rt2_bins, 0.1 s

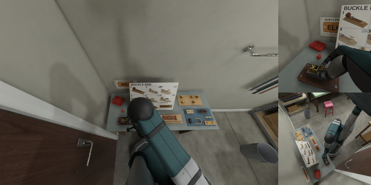R 5 456 74, -50 39 -77, 61 79 0, 9, tips 15 30 125, 15 62 125, 7 44 65. Base. Head 55 60. Camera -22 228 904, 29 41 -87, 82 -57 0

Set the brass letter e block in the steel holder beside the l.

0 129 128 127 128 128 128 255 128 128 128 128 128 128 128 128 128 128 128 128 128 128
